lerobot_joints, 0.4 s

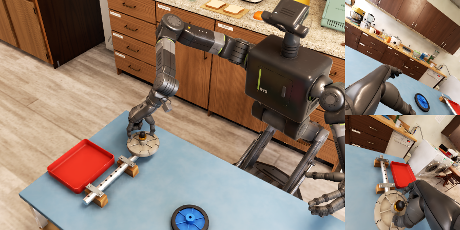R joints 126 37 -121 94 -106 69 -88, 606 -228 969, 5 6 -100, 86 -51 1, 42, tips 15 8 124, 15 86 125, 7 44 74, -10 40 66, -21 39 59. L joints 22 37 37 124 67 -79 62, 467 370 1074, 55 -76 -35, -83 -55 -10, 96, tips 15 12 123, 21 -106 124, 4 -106 125, -13 -107 122, -28 -104 102. Torso joints 221. Base. Camera 1184 543 1899, -52 -54 -66, -72 70 0
{"right_j1.pos": 126.1, "right_j2.pos": 37.0, "right_j3.pos": -121.5, "right_j4.pos": 93.7, "right_j5.pos": -105.7, "right_j6.pos": 69.0, "right_j7.pos": -88.4, "right_grip.pos": 44, "right_thumb_x.pos": 14.9, "right_thumb_y.pos": 7.7, "right_thumb_z.pos": 124.3, "right_index_x.pos": 15.2, "right_index_y.pos": 85.9, "right_index_z.pos": 125.3, "right_middle_x.pos": 6.6, "right_middle_y.pos": 43.6, "right_middle_z.pos": 74.4, "right_ring_x.pos": -9.8, "right_ring_y.pos": 39.9, "right_ring_z.pos": 65.6, "right_little_x.pos": -21.2, "right_little_y.pos": 38.9, "right_little_z.pos": 59.3, "left_j1.pos": 22.3, "left_j2.pos": 36.8, "left_j3.pos": 36.7, "left_j4.pos": 123.7, "left_j5.pos": 67.0, "left_j6.pos": -78.9, "left_j7.pos": 61.6, "left_grip.pos": 100, "left_thumb_x.pos": 15.0, "left_thumb_y.pos": 12.0, "left_thumb_z.pos": 123.1, "left_index_x.pos": 21.1, "left_index_y.pos": -105.7, "left_index_z.pos": 124.2, "left_middle_x.pos": 4.0, "left_middle_y.pos": -106.2, "left_middle_z.pos": 125.3, "left_ring_x.pos": -12.6, "left_ring_y.pos": -106.9, "left_ring_z.pos": 121.5, "left_little_x.pos": -28.2, "left_little_y.pos": -104.4, "left_little_z.pos": 102.2, "t1.pos": 221.2, "forward.pos": 0.0, "left.pos": 0.0, "turn_left.pos": 0.0}

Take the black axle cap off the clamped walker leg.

{"right_j1.pos": 126.5, "right_j2.pos": 41.8, "right_j3.pos": -120.5, "right_j4.pos": 100.3, "right_j5.pos": -111.3, "right_j6.pos": 67.0, "right_j7.pos": -74.6, "right_grip.pos": 33, "right_thumb_x.pos": 14.9, "right_thumb_y.pos": 14.6, "right_thumb_z.pos": 124.3, "right_index_x.pos": 15.2, "right_index_y.pos": 77.7, "right_index_z.pos": 125.3, "right_middle_x.pos": 6.6, "right_middle_y.pos": 43.3, "right_middle_z.pos": 73.6, "right_ring_x.pos": -9.8, "right_ring_y.pos": 39.9, "right_ring_z.pos": 65.7, "right_little_x.pos": -21.3, "right_little_y.pos": 38.8, "right_little_z.pos": 59.1, "left_j1.pos": 22.3, "left_j2.pos": 36.8, "left_j3.pos": 36.6, "left_j4.pos": 123.6, "left_j5.pos": 66.9, "left_j6.pos": -78.9, "left_j7.pos": 61.6, "left_grip.pos": 100, "left_thumb_x.pos": 15.0, "left_thumb_y.pos": 11.9, "left_thumb_z.pos": 123.1, "left_index_x.pos": 21.1, "left_index_y.pos": -105.6, "left_index_z.pos": 124.3, "left_middle_x.pos": 4.0, "left_middle_y.pos": -106.2, "left_middle_z.pos": 125.3, "left_ring_x.pos": -12.6, "left_ring_y.pos": -106.9, "left_ring_z.pos": 121.5, "left_little_x.pos": -28.2, "left_little_y.pos": -104.3, "left_little_z.pos": 102.2, "t1.pos": 221.2, "forward.pos": 0.0, "left.pos": -0.2, "turn_left.pos": 0.0}
